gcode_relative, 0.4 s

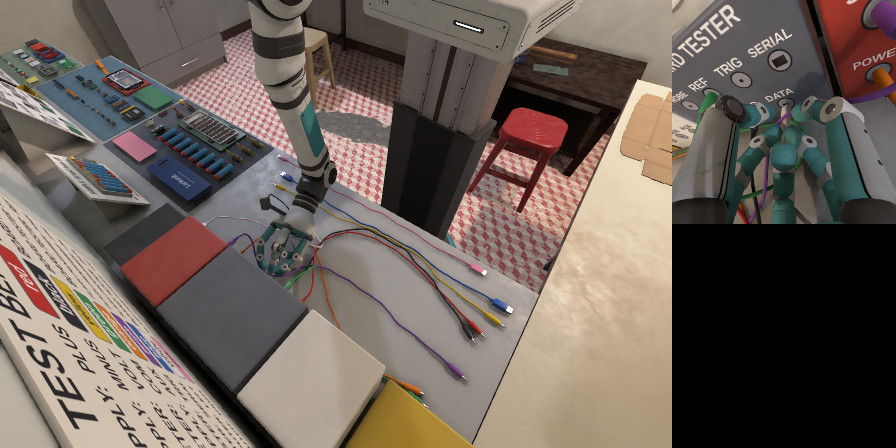R 588 40 41, 87 34 -36, -31 -20 -93, 22, tips 0 -29 147, 27 -9 146, 5 5 146, 12 -17 93, -7 -4 146. Base. Camera 717 393 669, -40 -44 -80, -72 70 -3

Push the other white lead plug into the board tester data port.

G91 G1 X1.7 Y0.2 Z-1.0 A0.0 B0.0 C0.0 S20.1
